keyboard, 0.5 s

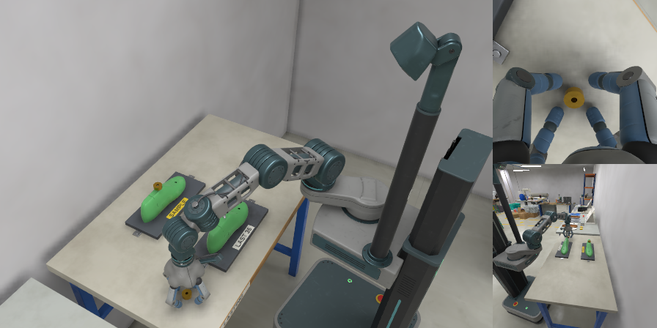R -147 1128 724, 0 100 0, -54 0 -84, 56, tips 0 -37 158, 39 0 157, 0 38 158, -38 0 158. Base. Camera 1149, 1 66 75, 100 -2 0

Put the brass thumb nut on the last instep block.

> f1 q1 x38 thumb 0 12 0 index -16 0 0 middle 0 -11 0 ring 11 0 0
